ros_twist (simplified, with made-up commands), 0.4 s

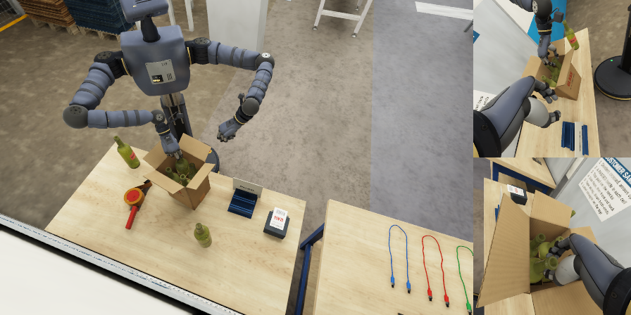R 444 -21 340, 0 2 -100, 97 22 0, 21, tips 14 27 124, 24 63 126, 6 63 125, -10 43 56, -22 41 51. L 504 238 462, 1 5 -100, 9 100 5, 23, tips 15 -28 124, 23 -65 126, 6 -66 125, -10 -40 66, -22 -40 59. Base. Camera 1161 73 1320, -52 17 -84, 29 96 1

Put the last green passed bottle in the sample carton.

right_twist: {linear: {x: 0.001, y: 0.000, z: -0.090}, angular: {x: 0.00, y: 0.00, z: 0.00}}
right_gripper: {position: 0.006}
right_thumb: {thumb_x: 0.000, thumb_y: 0.000, thumb_z: 0.000}
right_index: {index_x: 0.000, index_y: 0.000, index_z: 0.000}
right_middle: {middle_x: 0.000, middle_y: 0.000, middle_z: 0.000}
right_ring: {ring_x: 0.000, ring_y: 0.000, ring_z: 0.000}
right_little: {little_x: 0.000, little_y: 0.000, little_z: 0.000}
left_twist: {linear: {x: 0.000, y: 0.000, z: 0.000}, angular: {x: 0.00, y: 0.00, z: 0.00}}
left_gripper: {position: 0.023}
left_thumb: {thumb_x: 0.000, thumb_y: 0.000, thumb_z: 0.000}
left_index: {index_x: 0.000, index_y: 0.000, index_z: 0.000}
left_middle: {middle_x: 0.000, middle_y: 0.000, middle_z: 0.000}
left_ring: {ring_x: 0.000, ring_y: 0.000, ring_z: 0.000}
left_little: {little_x: 0.000, little_y: 0.000, little_z: 0.000}
cmd_vel: {linear: {x: 0.000, y: 0.000}, angular: {z: 0.000}}
